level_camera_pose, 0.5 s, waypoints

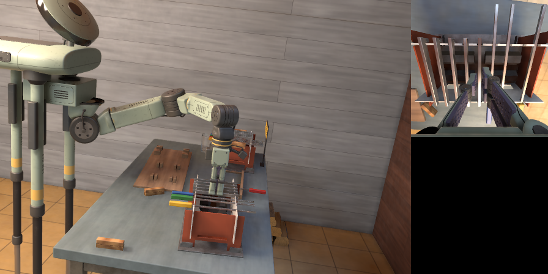R 92 509 1252, 1 100 0, -2 0 -100, 11. Base. Camera 659, 3 26 96, 99 -11 0
R523627563501600500498500400011 B500500500

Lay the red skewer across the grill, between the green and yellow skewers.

R525620570501600500497500400011
